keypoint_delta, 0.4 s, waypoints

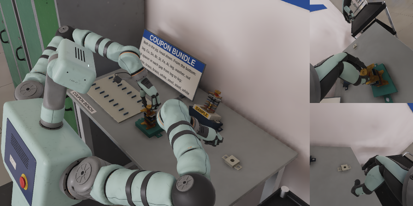R 160 781 807, 8 93 37, 98 0 -21, 21, tips 14 16 91, 14 63 92, 5 37 62. L -22 835 1060, 0 100 0, -82 0 57, 17, tips 12 -23 105, 20 -53 106, 5 -53 105. Base. Camera 937, 0 61 79, 100 0 0

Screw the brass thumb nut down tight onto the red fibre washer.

R500500500496500501504500499t500500500i500499500m500500500 L501501500511499492486499509t501489497i499506498m500503499 B500500500
